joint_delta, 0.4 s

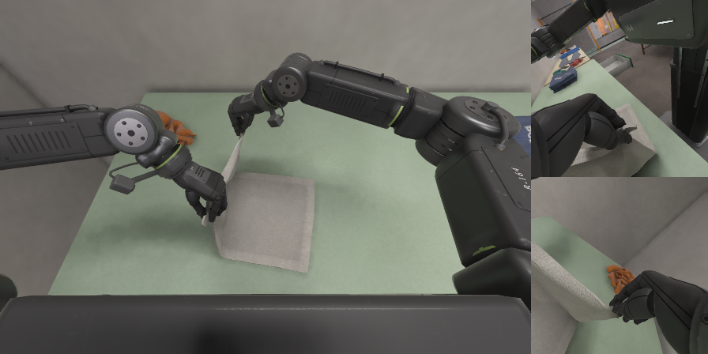R joints 80 25 -83 93 86 -49 -8, 520 64 1014, 4 12 -99, 28 95 12, 0, tips 12 41 103, 19 44 106, 2 41 105, -10 38 102, -23 40 91. L joints 94 61 -101 134 117 -58 -28, 287 112 1014, -28 6 -96, 11 99 3, 2, tips 14 -29 106, 18 -44 106, 4 -43 106, -11 -40 103, -23 -40 92. Torso joints 755. Base. Head 0 57. Camera 124 1 1411, 54 0 -84, 0 -100 0

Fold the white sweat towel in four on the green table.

R431602534553561543368500t506533477i495475487m503489493l500500500 L500337479476425512630498t505458475i497524487m500513492r501502499l500500500 B500500500
